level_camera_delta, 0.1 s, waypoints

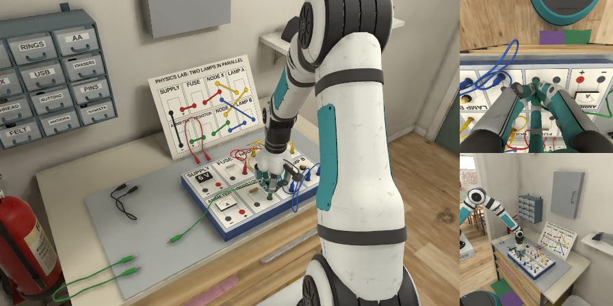R 129 708 709, 0 100 0, -93 0 38, 0, tips 0 -10 148, 9 -3 148, 5 6 147, -5 5 146, -8 -4 146. Base. Camera 811, 1 63 77, 100 -1 0

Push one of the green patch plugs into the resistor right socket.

R500512499500500500499t500511494i489503494m492492494r507490492l514503491 B500500500
